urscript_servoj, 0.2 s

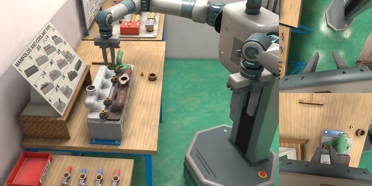R joints 93 50 -88 91 -88 94 160, 647 -352 143, 0 0 -100, -87 49 0, 29. L joints 142 79 -111 133 -62 105 -35, 354 403 289, 0 0 -100, -100 2 0, 58. Torso joints 611. Base. Camera 912 1019 970, -24 -76 -60, -94 33 -4
servoj([1.6149, 0.8769, -1.5377, 1.5887, -1.5423, 1.6358, 2.8007]) # right
rq_move(197) # right
servoj([2.4837, 1.3785, -1.9456, 2.3295, -1.0871, 1.8287, -0.6043]) # left
rq_move(140) # left
set_torso([0.611])
set_base([0.000, 0.000, 0.0000])

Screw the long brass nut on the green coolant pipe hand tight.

servoj([1.6149, 0.8765, -1.5375, 1.5870, -1.5415, 1.6371, 2.7932]) # right
